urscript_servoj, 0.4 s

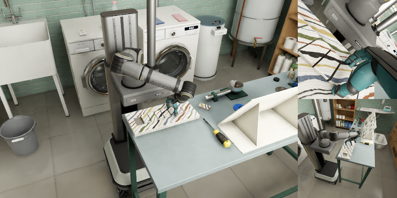R joints 37 67 77 98 -39 97 -127, 367 100 34, 1 0 -100, -100 -2 -1, 59, tips 12 3 105, 18 74 105, 3 75 105. Torso joints 538. Base. Camera 1200 -348 823, -74 29 -61, 37 93 -1
servoj([0.6407, 1.1707, 1.3377, 1.7149, -0.6864, 1.6869, -2.2239])
rq_move(70)
set_thumb([0.012, 0.003, 0.105])
set_index([0.018, 0.074, 0.105])
set_middle([0.003, 0.075, 0.105])
set_torso([0.538])
set_base([0.000, 0.000, 0.0000])

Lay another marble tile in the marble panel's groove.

servoj([0.6410, 1.1705, 1.3376, 1.7160, -0.6872, 1.6858, -2.2236])
rq_move(47)
set_thumb([0.013, 0.001, 0.105])
set_index([0.018, 0.078, 0.105])
set_middle([0.004, 0.080, 0.105])
set_base([0.000, 0.000, 0.0001])
